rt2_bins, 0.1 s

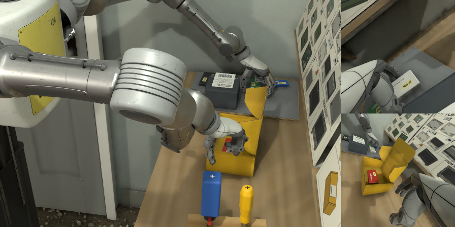R 567 54 152, 1 9 -100, 76 65 6, 55, tips 13 16 134, 25 86 135, 6 87 135, -11 44 71. L 649 640 26, 0 -1 -100, -100 5 0, 69, tips 12 -8 134, 26 -94 136, 7 -93 135, -11 -43 71. Base. Camera 612 -914 880, -16 83 -53, 98 18 -1

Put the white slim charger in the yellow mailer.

0 128 128 128 128 128 128 121 128 128 128 128 128 128 128 128 128 128 128 128 128 128 128 128 128 128 102 128 125 128 128 131 128 128 131 128 128 128 128 128 128 128
